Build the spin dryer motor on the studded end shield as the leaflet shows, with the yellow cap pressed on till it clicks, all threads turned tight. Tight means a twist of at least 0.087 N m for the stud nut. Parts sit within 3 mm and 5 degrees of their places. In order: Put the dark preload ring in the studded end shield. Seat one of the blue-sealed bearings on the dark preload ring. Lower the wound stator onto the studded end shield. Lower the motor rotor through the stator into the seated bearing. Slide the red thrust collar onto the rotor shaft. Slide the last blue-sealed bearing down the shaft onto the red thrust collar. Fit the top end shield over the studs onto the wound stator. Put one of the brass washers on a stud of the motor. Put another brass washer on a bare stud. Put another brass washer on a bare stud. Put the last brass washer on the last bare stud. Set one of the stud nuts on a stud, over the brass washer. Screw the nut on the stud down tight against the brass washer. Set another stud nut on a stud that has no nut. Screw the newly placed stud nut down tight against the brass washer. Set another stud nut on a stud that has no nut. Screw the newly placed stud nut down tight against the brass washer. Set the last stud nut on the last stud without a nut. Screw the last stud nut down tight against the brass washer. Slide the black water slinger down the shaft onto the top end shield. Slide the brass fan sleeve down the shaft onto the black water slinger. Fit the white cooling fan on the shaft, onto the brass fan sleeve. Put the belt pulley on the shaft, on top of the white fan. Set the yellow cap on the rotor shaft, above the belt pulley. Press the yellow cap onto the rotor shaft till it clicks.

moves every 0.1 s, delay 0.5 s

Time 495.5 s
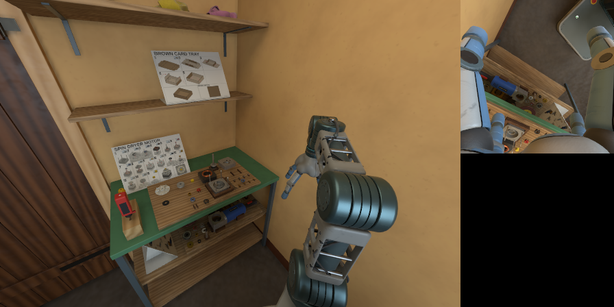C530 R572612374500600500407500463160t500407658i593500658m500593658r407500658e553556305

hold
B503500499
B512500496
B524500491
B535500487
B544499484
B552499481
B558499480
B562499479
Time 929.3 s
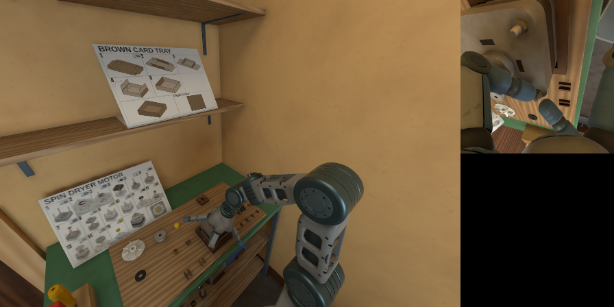C530 R480658358460591507483500401012t500484627i624500639m500516627r376500639e545556311

Rm500495500
Rt500505500m500495500
R500499500500507500500t500505500m500499500
R500500500500518500500t500500499m500499499
R500501500500532500500t500501497i499500501m500495495r501500501
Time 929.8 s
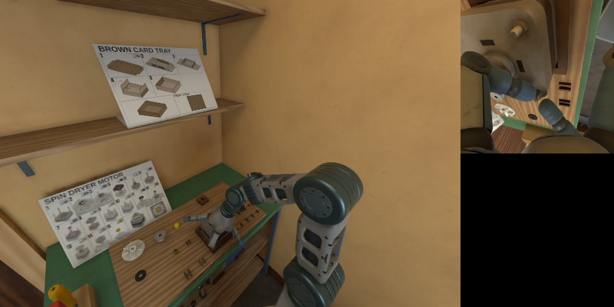C530 R480658358460591507483500401012t500484627i624500639m500516627r376500639e545556311

R500501500500547499500t500503495i496500504m500491492r504500504
R500500500500557499500t500505495i493500506m500490491r507500506
R500500501500559500500i493500506r507500506e481501504
R500500501500559500500i493500506r507500506
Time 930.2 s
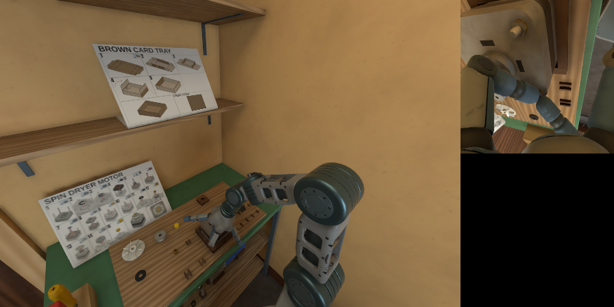C530 R480658358460591509479500402002t500490628i624500639m500512629r376500639e546556310

R501500500500560500500i493500505r507500505
R500500501500560500500i493500505r506500505
R501500501501559500500r505500504
R501500501500559499500i493500504r506500504
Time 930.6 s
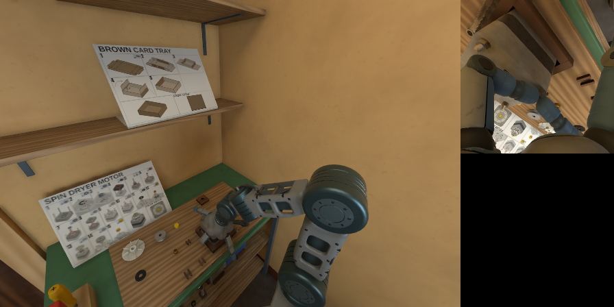C530 R480658359474592531424500435002t500490627i621500641m500511628r379500641e546556307

R501500501499559499500i494500504r503500502
R501501500500559500500t500503498i494500503m500491491r501500501
R501501500500559500500i495500503r501500501e475518520
R502501501499546500500m500493494
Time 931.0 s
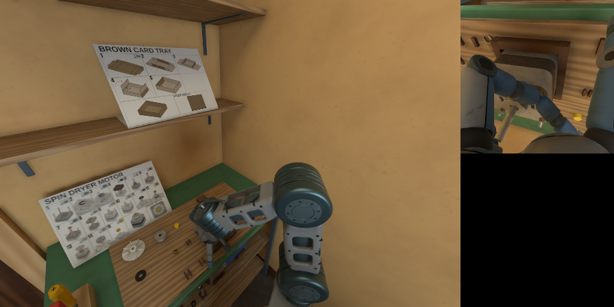C530 R482658359507592540402500519002t500490626i612500648m500511628r388500648e530557311

R502501501499522500500i496500502r499500500
hold
R502501501500500500500
Rt500504498i498500501
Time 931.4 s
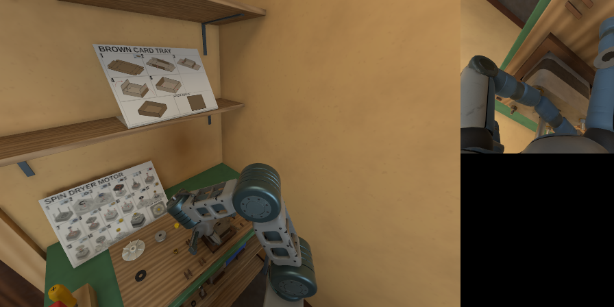C530 R482657358534591523443500582000t500492625i606500652m500509626r392500651e512562318

hold
Rt500502499m500497498
Rt500500499i501500500m500500499
R502502501499487500500t500497500m500502500
